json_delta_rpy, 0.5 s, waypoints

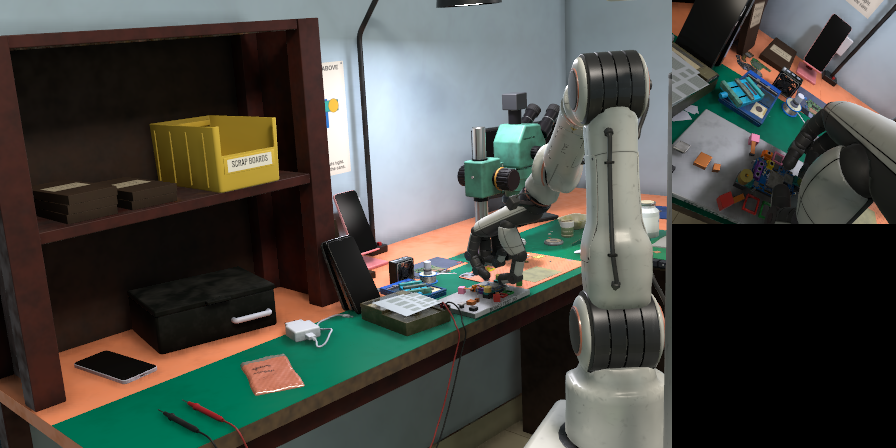R 394 -390 28, 4 3 -100, 93 -36 3, 10, tips 24 44 154, 25 90 157, 9 61 104, -14 57 90, -31 56 81. Camera -201 1183 560, 52 -83 -22, -86 -51 -8

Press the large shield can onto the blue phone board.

{"arm": {"position": {"x": 16.6, "y": -6.1, "z": 3.4}, "rotation": {"roll": -2.5, "pitch": -0.6, "yaw": -9.1}, "thumb": {"thumb_x": 0.1, "thumb_y": -0.2, "thumb_z": 0.9}, "index": {"index_x": -1.0, "index_y": -0.9, "index_z": 0.0}, "middle": {"middle_x": -1.0, "middle_y": 0.7, "middle_z": 1.1}, "ring": {"ring_x": 0.0, "ring_y": 0.0, "ring_z": 4.2}, "little": {"little_x": 0.6, "little_y": -1.1, "little_z": 4.0}}}
